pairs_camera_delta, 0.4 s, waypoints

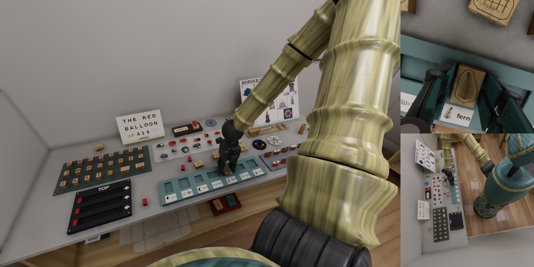R 126 164 816, 0 76 65, 95 -21 24, 43. Base. Head -40 40. Camera 682, 0 -76 -65

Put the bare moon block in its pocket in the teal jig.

position x=-19 y=-15 z=-12 rotation rx=+0.0 ry=-2.1 rz=-1.7 | base forward=+0 left=+0 turn_left=+0.0
